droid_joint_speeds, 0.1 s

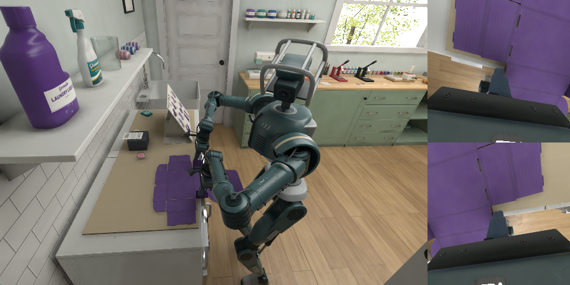R joints 82 43 -94 123 64 -81 79, 410 -130 923, 26 3 -96, 7 -100 -1, 0. L joints 82 40 -96 125 63 -84 92, 391 119 919, 26 1 -96, 7 -100 1, 0. Torso joints 415. Base. Camera 415 829 1671, -9 -83 -55, -100 8 4

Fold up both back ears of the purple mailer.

[0.03, -0.19, -0.01, -0.22, 0.05, 0.02, -0.03, 1.00, 0.02, -0.18, 0.02, -0.28, 0.07, 0.03, -0.14, 1.00, -0.002, 0.000, 0.000, 0.00]
